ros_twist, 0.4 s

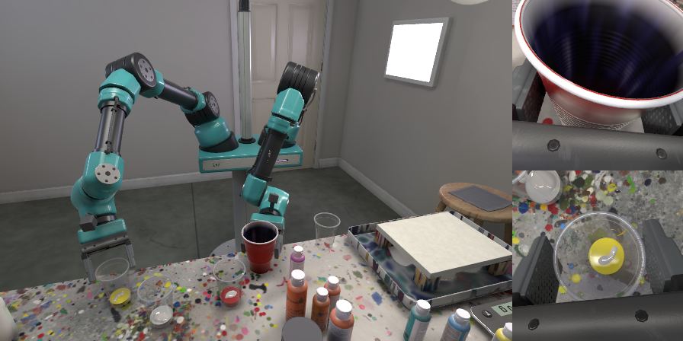R 813 -415 95, 65 26 -72, 37 -93 0, 71. L 755 -68 60, 90 -40 -17, -40 -91 -1, 79. Camera 1358 -173 571, -90 14 -42, 16 99 -1

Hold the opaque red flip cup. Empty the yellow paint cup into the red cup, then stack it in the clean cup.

right_twist: {linear: {x: 0.000, y: 0.000, z: 0.014}, angular: {x: 0.00, y: 0.00, z: 0.02}}
right_gripper: {position: 0.068}
left_twist: {linear: {x: 0.000, y: 0.000, z: 0.008}, angular: {x: 0.00, y: 0.00, z: 0.00}}
left_gripper: {position: 0.075}
